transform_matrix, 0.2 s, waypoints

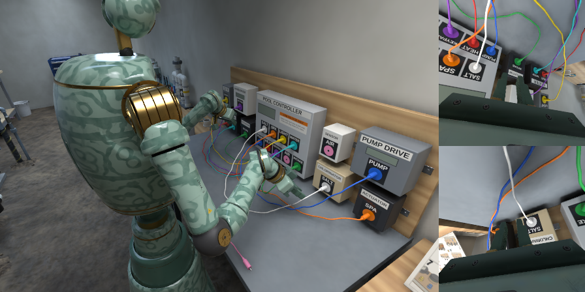R 480 -288 102, 65 -25 -71, 36 93 0, 21. L 473 172 215, 63 30 -71, -41 91 2, 20. Base. Camera -37 -734 655, 38 79 -48, 89 -46 -6
right matrix: -0.666 0.359 0.653 0.480 0.254 0.933 -0.254 -0.288 -0.701 -0.003 -0.713 0.102; gripper: 0.021
left matrix: -0.654 -0.415 0.633 0.473 -0.284 0.910 0.302 0.172 -0.701 0.018 -0.713 0.215; gripper: 0.020
base: 0.000 0.000 0.000

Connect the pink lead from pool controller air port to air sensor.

right matrix: -0.624 0.493 0.606 0.444 0.349 0.870 -0.349 -0.291 -0.699 -0.006 -0.715 0.104
left matrix: -0.600 -0.562 0.569 0.435 -0.384 0.827 0.411 0.210 -0.702 0.029 -0.712 0.213
